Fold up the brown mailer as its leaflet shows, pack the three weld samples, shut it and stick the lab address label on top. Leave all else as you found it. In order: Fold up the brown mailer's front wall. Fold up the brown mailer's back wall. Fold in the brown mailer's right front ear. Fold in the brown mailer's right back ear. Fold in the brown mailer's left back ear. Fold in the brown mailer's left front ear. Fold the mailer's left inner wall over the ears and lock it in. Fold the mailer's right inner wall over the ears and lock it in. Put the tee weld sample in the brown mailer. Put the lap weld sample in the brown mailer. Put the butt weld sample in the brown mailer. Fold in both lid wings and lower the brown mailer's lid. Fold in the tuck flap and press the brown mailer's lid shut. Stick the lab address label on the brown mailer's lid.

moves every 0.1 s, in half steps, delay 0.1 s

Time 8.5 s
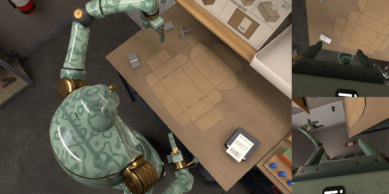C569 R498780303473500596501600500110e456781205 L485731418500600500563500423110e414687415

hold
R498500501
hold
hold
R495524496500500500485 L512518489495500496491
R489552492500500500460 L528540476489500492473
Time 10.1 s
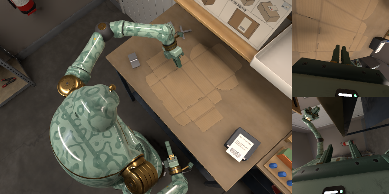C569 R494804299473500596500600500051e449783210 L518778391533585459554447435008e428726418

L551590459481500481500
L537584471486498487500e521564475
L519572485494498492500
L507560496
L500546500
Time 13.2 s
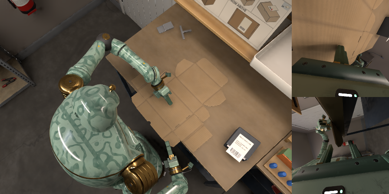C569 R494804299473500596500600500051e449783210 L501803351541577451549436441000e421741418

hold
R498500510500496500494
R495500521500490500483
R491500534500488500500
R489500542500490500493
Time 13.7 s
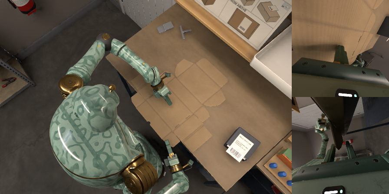C569 R493805303468500595500600500034e453785211 L501803351541577451549436441000e421741418

R488500541500494500500
R490500532500498500474 L502500499
R493498517 L502490499
L502482499
L502482504
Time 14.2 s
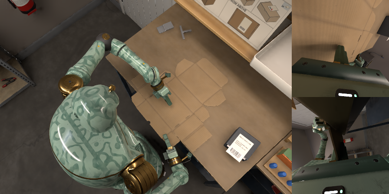C569 R492804309466499594501600501003e454787215 L501802351541577451549436441000e421740418

hold
hold
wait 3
L503500501
hold
hold
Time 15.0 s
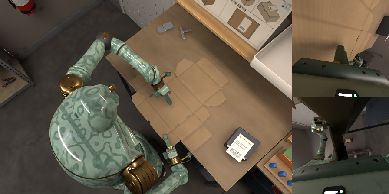C569 R492804309466499594501600501003e454787215 L501801351541577451549436441000e421739418

hold
L489482513
L475464529
L460444549499500498500
L452432562498500496510
L448424573493496488509
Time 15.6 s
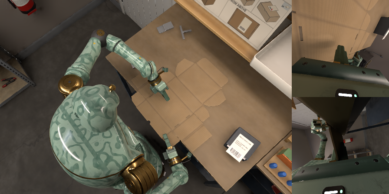C569 R492804309466499594501600501003e454787215 L496794357542577451549436441000e414735421

R498502501 L447426578489494479513
R499486503500494500500 L447434583480490467500
R499464503502490495500e521500493 L450440585476486456522
R505438502508486489500e536502490 L452442589474482451500
R512426498510484485500e549502490 L454446588476482451515
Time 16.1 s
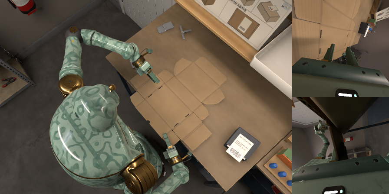C569 R492799310462500592504600501003e458787213 L482775379564554446533417456038e373732421

R514442497511486487500 L470462566483486464500
R512466498509490491500 L483476541490492478500
R511482499506494494500 L490486524492496486500
R511482499506494494500 L490486519493496488500
R510482497506494494500 L490486519493496488500
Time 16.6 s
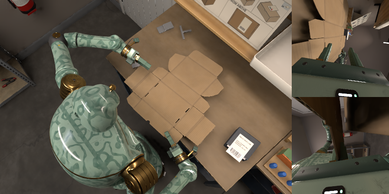C569 R494789310453499588511599508003e466787212 L476767391579531447516407468053e362732417

R510482497506494494500 L489486522493496488500e479536482
R511484499506494494500 L490488519493496488500e479550477
R512484498506494494500 L487488523493496488507e477552474
R527476495510488488500 L484482529492494484500e477554469
R544464490515478481500 L479478536490492481500e477568460
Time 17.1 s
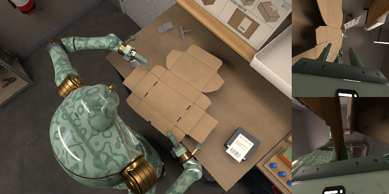C569 R497784309447498585516598513003e473787212 L473764397583519448506404474053e357741413

R553460490517476477500 L483482532492492484500e484556466
R547466491515480481500
R530478493510488488500
hold
hold
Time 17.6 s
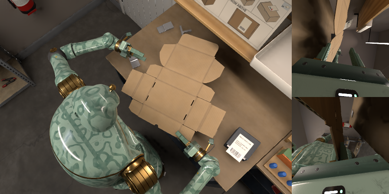C569 R508776306432499574528592526003e494785215 L470760402587508451498402479060e353750407

R498500501503502501500
hold
hold
hold
hold
L497500499
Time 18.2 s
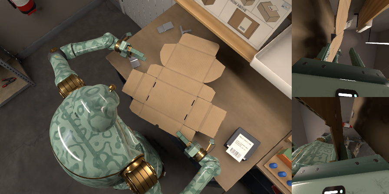C569 R508777307433498574528592527003e493785215 L470760402587508451498402479060e354750407

hold
L499498498
hold
hold
L506516499495504491496e515546485
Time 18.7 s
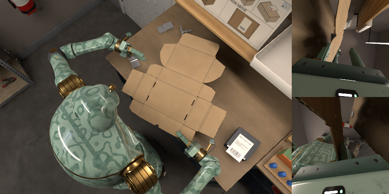C569 R508777307433498574528592527003e493785215 L470760402587508451498402479060e353750407

L515530499491508482490e536592469
L523542497488510477500e556616456
R500498500 L528540494488512477500e570608453
L534528484492516481500e576578468
L542512477498522492492e578546490
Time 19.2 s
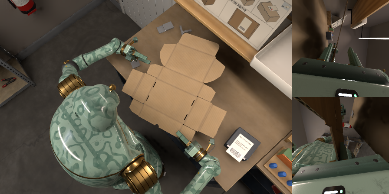C569 R508776307433499574528592527003e493785215 L475769401582490444480403489050e364771399

L554498469504532500500e595526513
L563492462510538506494e612512522
L562490462510538506500e611502520
L549490469510530506500e595496513
L537492476506516503500
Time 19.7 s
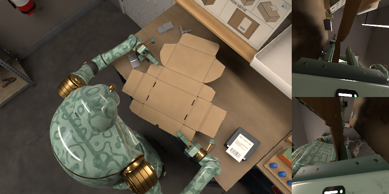C569 R508777307433498574528592527003e493785215 L490768392561494421478403490036e394778401

L533492480503506501464
L518496488
L506498494
hold
hold
hold
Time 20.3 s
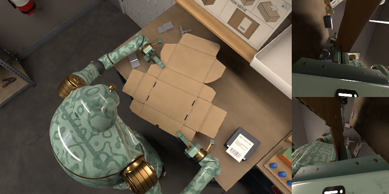C569 R508776306433498575528592527003e493785214 L495767390558496419478403490003e399777401

R495500498487502509500 L504496495512498493500
R493500495471506522500 L510492493526500486500
R493500495454510533500e504472461 L513484491542500477500
R494500497445512541500e516464458 L517482489550500471500
R495498503440512546500 L516478487556502465500
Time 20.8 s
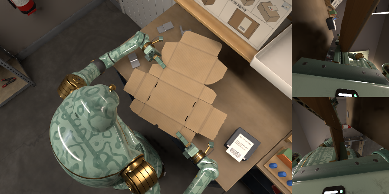C569 R507777306440507579508600498003e493780207 L497765388558509419466413466003e402776402

R498496508441512550500 L513476486560502463500
R499492514440512553500e557446474 L510476485561502461500
R501492520441512552500e566446487 L506476486559504457500
R504490525441510552500e574446499 L503476485558506455500
R508490528444510553500e576448511 L501478486557506454500
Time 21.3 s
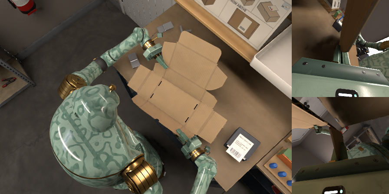C569 R508775310443524579464579450003e507767201 L499759385561531427441456432003e405775403

R510488531447510553500e574456524 L498478488556506452500
R511490537448512555500e569468536 L496478488557506449500
R514492543450512554500e559486548 L493480495557506449500
R516492546453510552500e552500559 L490482498558508447500
R518492551457510550500e544508565 L488482504557508445500e500532462
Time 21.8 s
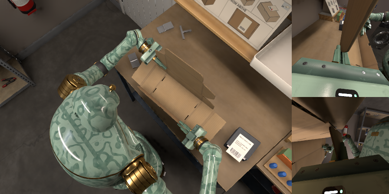C569 R511773320439532572432526431003e524760211 L498755383572536441432522430003e405780398

R518492554457510550500e540510570 L487484509557508445500e501534454
R519492556459510547500e535508570 L488488516555508446500e501532452
R519494556462508543500e531506570 L488492520553508447500e504530452
R515494549467508536500e525504559 L491494521546506455500
R512496539472506529500 L494496519537502462500
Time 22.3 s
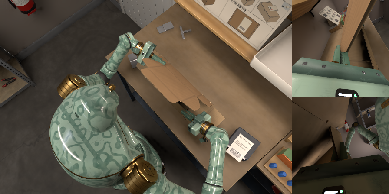C569 R516771333432529568426478436003e532761225 L496752386582525448449573455003e405787388

R504500520482502517500 L497496511522500477500
hold
L497494499502502495500
hold
hold
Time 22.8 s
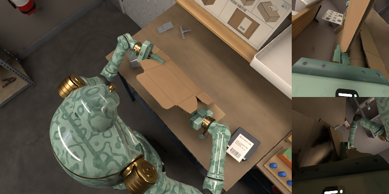C569 R518770337432527568427466440003e534762231 L495752388585522452458584465003e406789384

R498504496
hold
R498506496 L500498500499502498500
R494516494 L505512504490502507500
R491528491495498498500 L512528510481502519500
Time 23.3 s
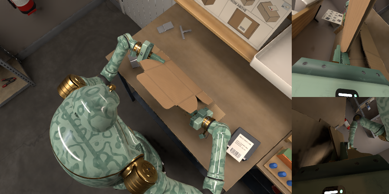C569 R518771337432527568427466441003e533762231 L496753388584523451456582463003e405789385

R490540490496498497500 L520548516471502531500
R488546490498496496500 L525560521464500539500e508482528
R490546490502496495500 L527568524465498544500e513480525
R491542491503498494500 L524572523465498544500e515480524
R491540491506498490500 L523572522468498542500e519480522
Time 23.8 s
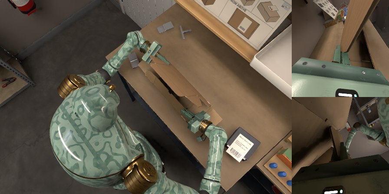C569 R515782335432529568426469440003e530766229 L502769393573534440432547443003e408784392

R491540491510498485500 L523570522469498539500
R491540491515500481500 L522570520471500538500
R490538490516500480500 L519568519471500536500
R490532490518500479500 L516556517475498529500
R491524491518500479500 L511540512482498521500
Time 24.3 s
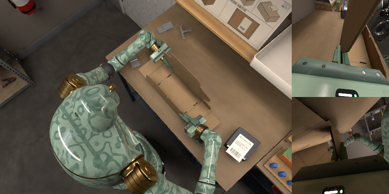C569 R514792333437531571423487437003e526770226 L507785397561539431423508437003e414779396

R494516492513500486500 L506520506
L504510503497500504500
L503506501501500502500
R501518497
R501516497499498503528
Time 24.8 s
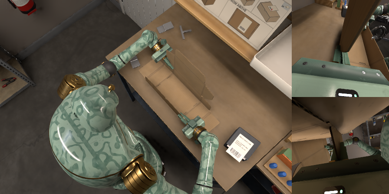C569 R512792333440532573422499437003e523771224 L508788399559538429423498436003e417776397

R501510497
R502488499
R514478484
R532476462
R552474440
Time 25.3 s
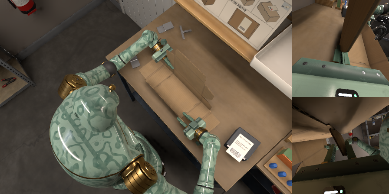C569 R515791330439532573423498436031e524770223 L508788399559538429423498436003e417777397

R561470427502500499500
R549472435508494489500
R530480450515484474493
R505492468526470452500e495496491
R490498478536460435485
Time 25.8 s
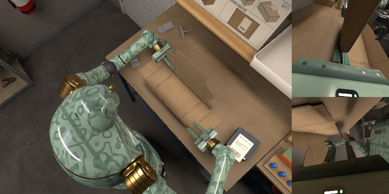C569 R526785315438534571428512431024e525760213 L508788399559538429423498436003e417777397

R482502483542456425500
R478504485543456423494
R481504485542456421500
R482504487542454421491e484514491
R479508491538456423500e477520492
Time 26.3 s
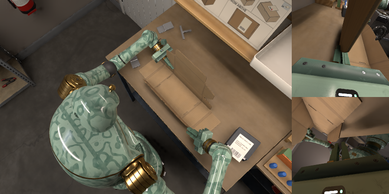C569 R521786310442552562487570429000e523761211 L508788399559538429423498436003e417776397

R476516497534458427500e475524495
R472530511517470448500e482528509
R471540522503484467500
R481532528495494482500
R497516529496498493500
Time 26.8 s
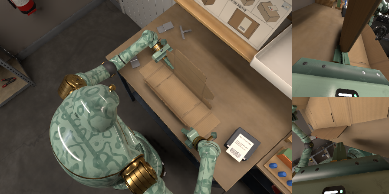C569 R515793313455568558542573446000e518769214 L508788399559538429423498436003e417777397

R522500533
R539486543502500504500
R538480554505500504500
R526480561507500505500e518518563
R503484564508500507500e506524562
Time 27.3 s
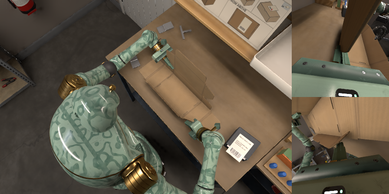C569 R522791325453566559541575448000e524772227 L508788399559538429423498436003e417777397

R482488564508500507500e498526556
R464496556508502507500e487528543
R449504541507502505500
R441508529507500505500
R443510521506500503500
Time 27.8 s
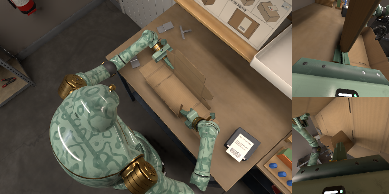C569 R514790337450560563537580453000e522778236 L508788399559538429423498436003e417776397

R463506511
R486502503
R497500499501500502500
hold
hold
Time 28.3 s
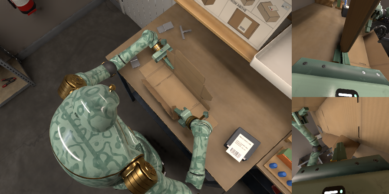C569 R508791339449557564535582455000e518781237 L508788399559538429423498436003e417776397

hold
R521498489499500498500
R546494475498500496500
R573490463495500496500e526472477
R586486456494500497500e530466479
R587482467
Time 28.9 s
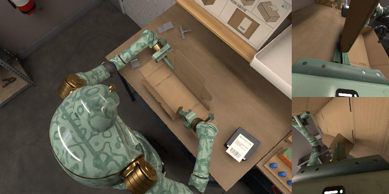C569 R516790335450559563537580453000e521778234 L508788399559538429423498436003e417776397

R581478486496500497500
R583472510
R588466528
R585470541
R584476546
